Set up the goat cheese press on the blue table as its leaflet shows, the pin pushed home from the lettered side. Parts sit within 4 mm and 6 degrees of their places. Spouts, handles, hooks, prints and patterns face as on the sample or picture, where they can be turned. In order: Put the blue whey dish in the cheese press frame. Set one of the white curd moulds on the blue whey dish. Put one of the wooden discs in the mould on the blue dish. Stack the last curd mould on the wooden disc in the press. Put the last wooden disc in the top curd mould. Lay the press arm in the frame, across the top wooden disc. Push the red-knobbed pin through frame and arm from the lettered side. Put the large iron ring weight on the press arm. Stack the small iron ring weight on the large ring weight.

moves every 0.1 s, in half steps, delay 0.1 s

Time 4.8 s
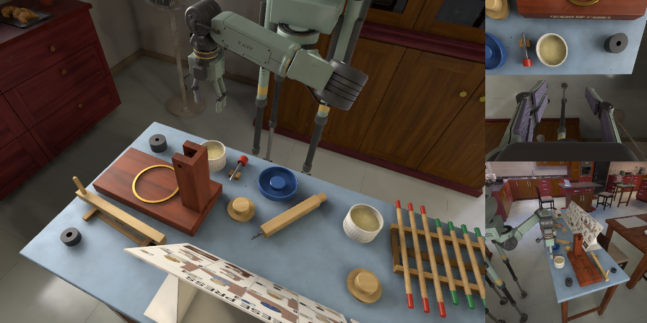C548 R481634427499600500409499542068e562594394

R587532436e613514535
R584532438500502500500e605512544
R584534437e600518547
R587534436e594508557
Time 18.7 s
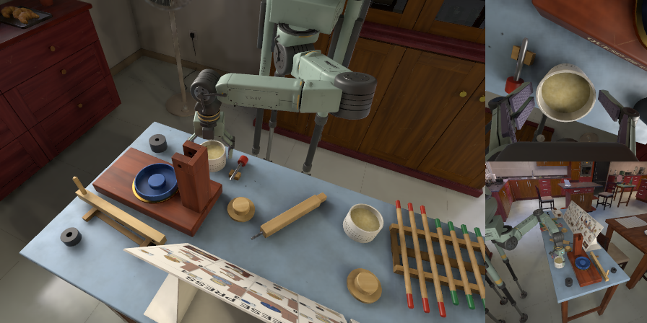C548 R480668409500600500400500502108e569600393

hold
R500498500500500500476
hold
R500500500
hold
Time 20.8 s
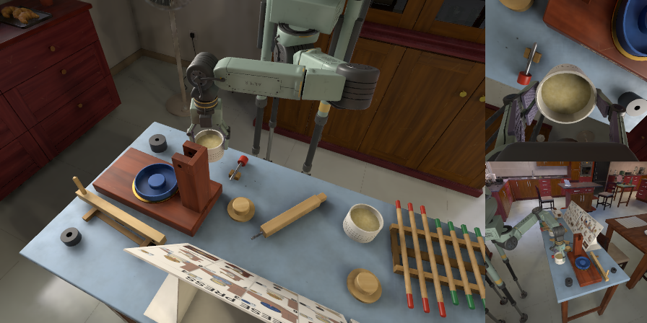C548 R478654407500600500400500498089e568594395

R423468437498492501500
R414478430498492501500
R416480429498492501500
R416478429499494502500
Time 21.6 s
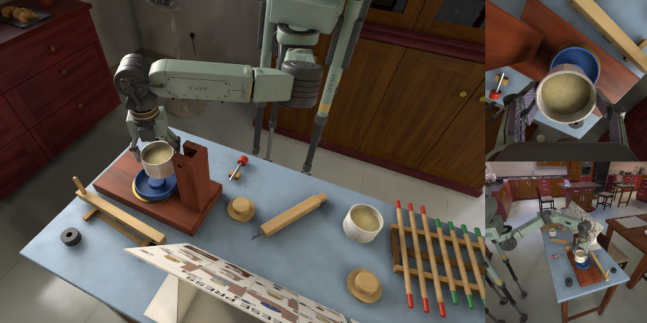C548 R445644381501600501401501487089e536593394

R485524486498498501500
R497516497498498501500
hold
hold
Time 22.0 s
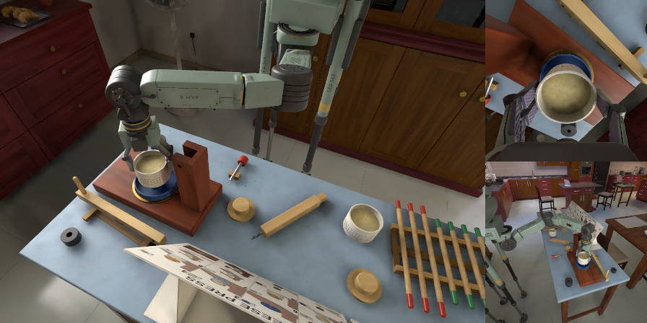C548 R442649378500600500401500485089e530596394

hold
R500504500
R500514500
R502520501
R502520501
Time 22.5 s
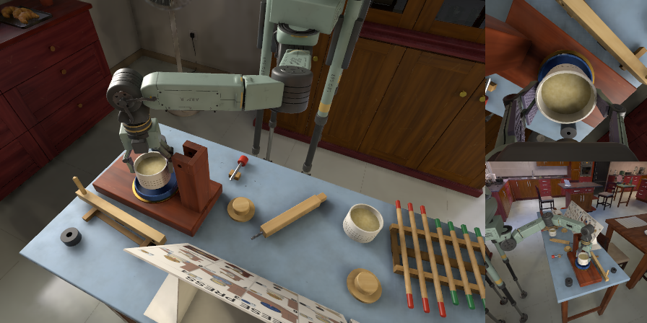C548 R442651378500600500401500485089e531596393

R500516500
R500516500500500500514
hold
hold
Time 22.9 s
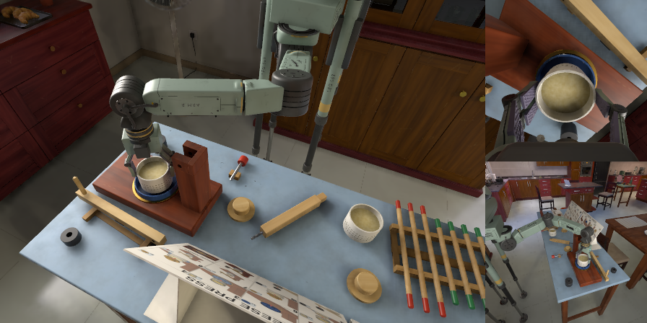C548 R442655378500600500401500485093e531598393

hold
hold
hold
R500488500
R500474500
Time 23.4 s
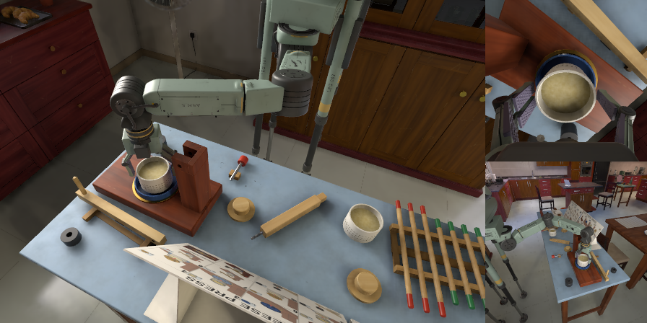C548 R442655378500600500401500485103e531598393

R502452501500498500500
R509436503500498500466
R528422510500498500500
R546412515500496500500
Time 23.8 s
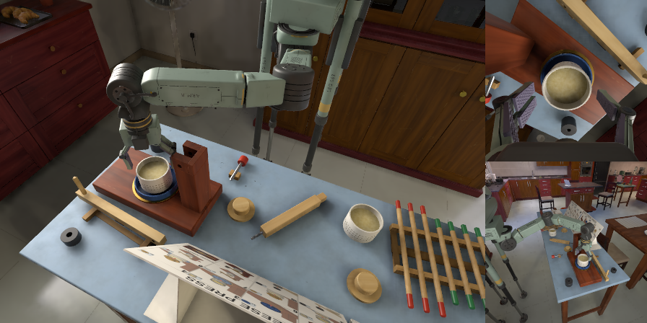C548 R443646378500600500401500484103e531594394

R558410518500496500500
R564410519500496500500
R570416512502496499500
R576420502502496499500
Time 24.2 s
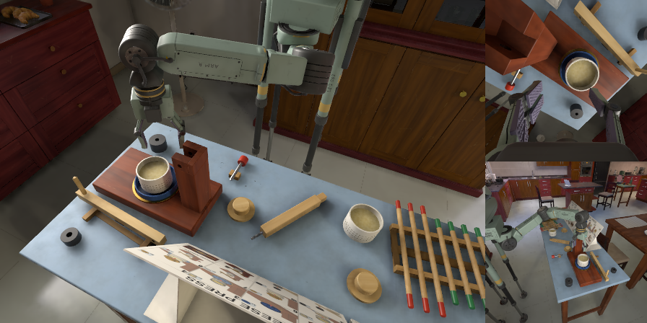C548 R454627382500600499402500482076e542584396

R587428491502496499500
R592440479502496499500
R597454467501496498500
R598468456499494498500e568488517
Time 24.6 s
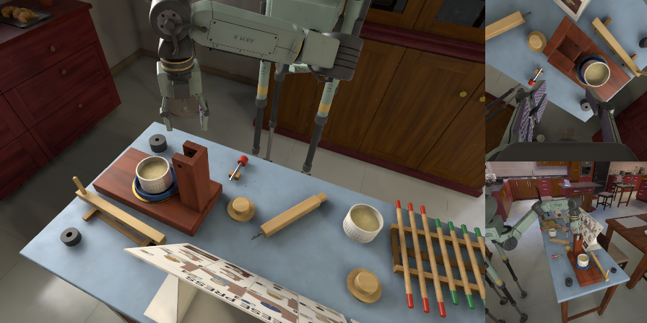C548 R472611380499600500402499479069e556578400

R595482449e565496516
R595494442500496500500
R586522445502496499500
R575552451501494498500
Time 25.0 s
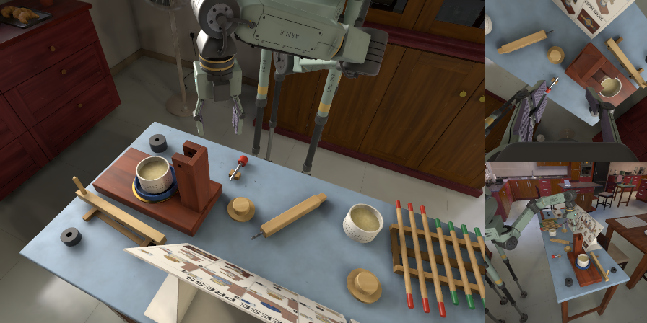C548 R492607370499600500403499476069e570578403

R547582467499496498500
R521602485499496498500
R505612496500496500500
R500612500500496500500
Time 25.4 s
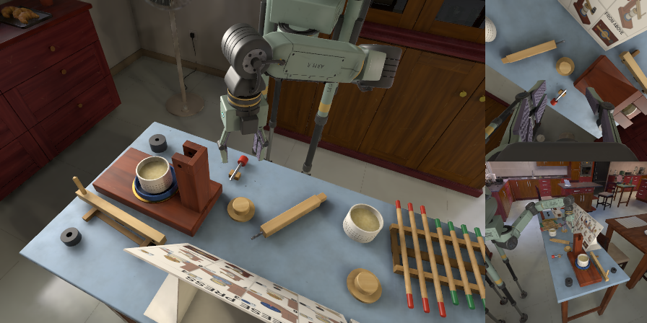C548 R503622363500600500404500472069e580587402

R502612499498496501500
R500610500498496501500
R500600500
R500582500500498500500
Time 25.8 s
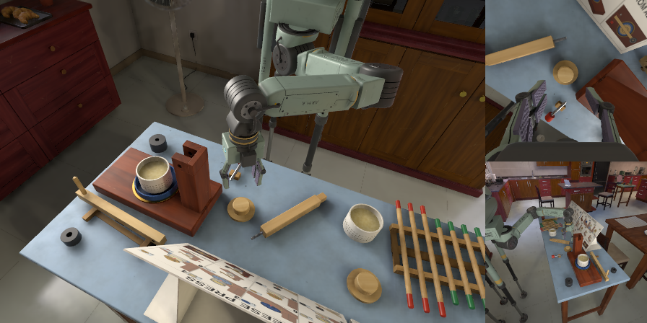C548 R503646363500600500405500470069e585598400

R500558500
R500536500500498500500
R501518502
hold
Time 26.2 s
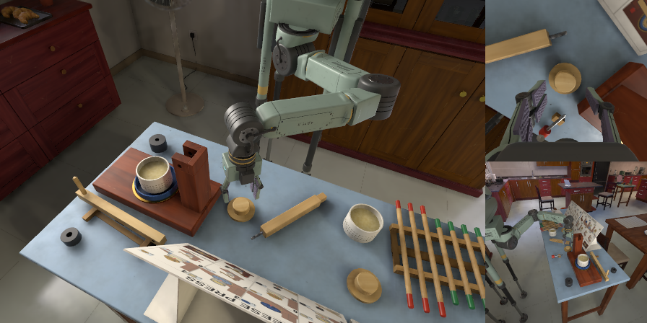C548 R503660363500600500405500468069e586604399

hold
hold
R501510498
R503520497
R503532497
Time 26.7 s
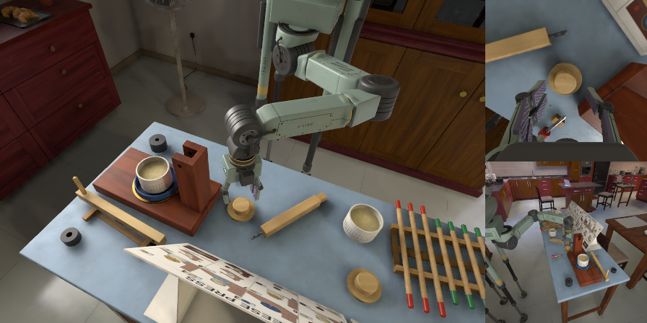C548 R503661363500600500405500468069e586605399

R501538498
R501536498
R500526500
R500514500
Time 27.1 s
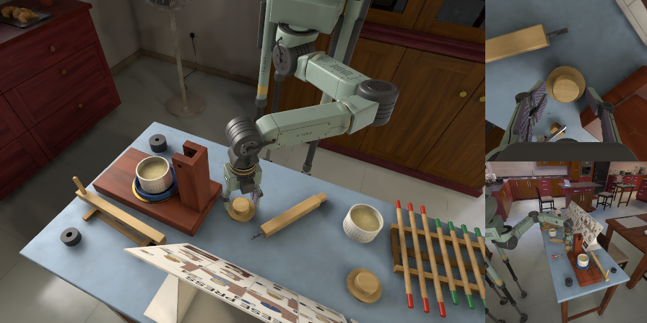C548 R504668362500600500405500468069e587608398

hold
hold
R500500500500500500470
hold
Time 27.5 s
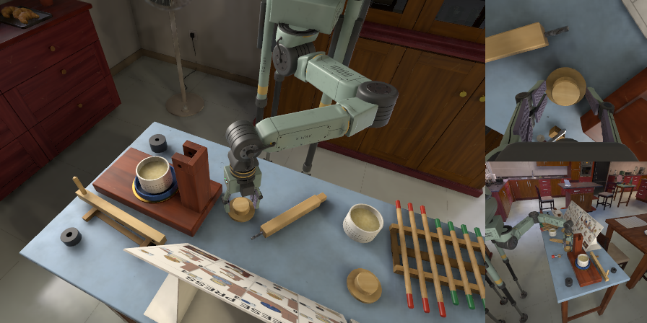C548 R504670362500600500405500468069e587609398

hold
hold
hold
hold
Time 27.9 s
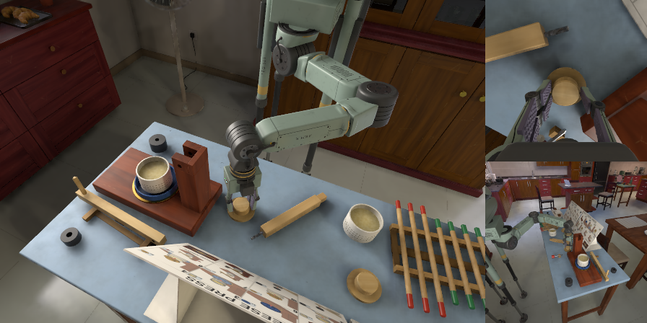C548 R504670362500600500405500468048e587609398

hold
hold
hold
hold
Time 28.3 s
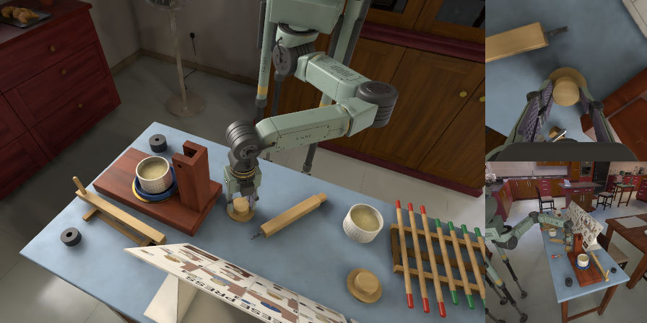C548 R504670362500600500405500468047e587609398

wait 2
R500488500
R500472500500498500500
R501452502
R499436504500498500500
